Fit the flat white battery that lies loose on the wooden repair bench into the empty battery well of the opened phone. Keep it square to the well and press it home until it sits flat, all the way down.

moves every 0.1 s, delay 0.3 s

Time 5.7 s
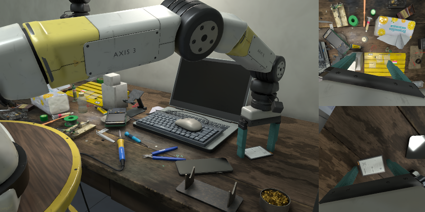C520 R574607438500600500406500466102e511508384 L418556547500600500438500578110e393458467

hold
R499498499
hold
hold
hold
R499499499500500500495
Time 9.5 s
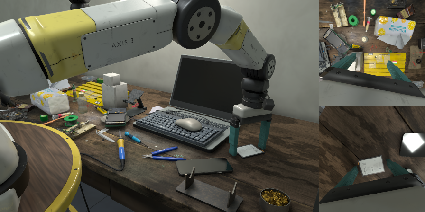C520 R568607441500600500407500462102e509502385 L418556547500600500438500578110e393458467

hold
hold
hold
hold
hold
R500499498500500500495
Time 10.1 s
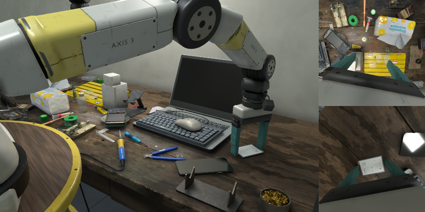C520 R568607441500600500407500462083e509502385 L418556547500600500438500578110e393458467

hold
R499499499
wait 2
R498491499
R496481500
R493469502
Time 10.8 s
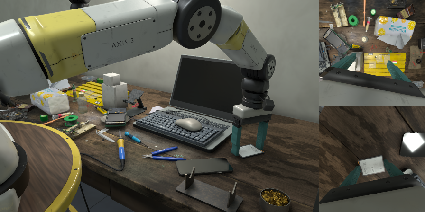C520 R568607441500600500407500462083e509502385 L418556547500600500438500578110e393458467

R489461504500499500500
R482457507500495500500
R475458510499492501500
R467465513499489501500
R460473516500487500500
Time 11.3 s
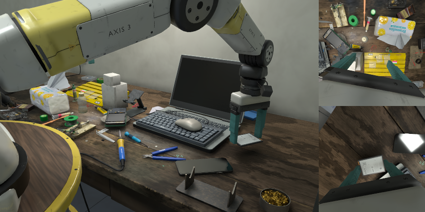C520 R565595442501600501408501462083e507493384 L418556547500600500438500578110e393458467

R456483518500486500500
R453491520500485501500
R453496520500483501500
R453498520500483500500
R453499520500482500500
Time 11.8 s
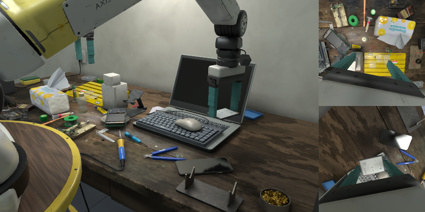C520 R549579450501600500416501445083e498476384 L418556547500600500438500578110e393458467

R452499520500481501500
R452499519501481501500
R453499519501481500500
R453499520500481500500
R453499520500482500500
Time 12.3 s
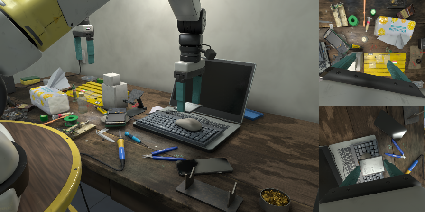C520 R520577463500600499442499418083e489470389 L418556547500600500438500578110e393458467

R453499520500482500500
R452499520500483500500
R453500520500484500500
R453500519501485501500
R453502520501487501500
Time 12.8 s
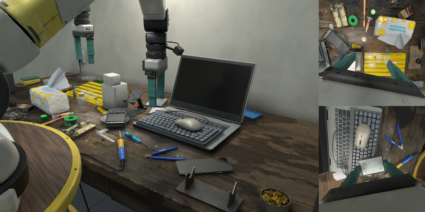C520 R496577473500600500471500404083e480469397 L418556547500600500438500578110e393458467

R454506520501489500500
R456513521500491500500
R459519520500494500500
R467525518501497500500
R475528515
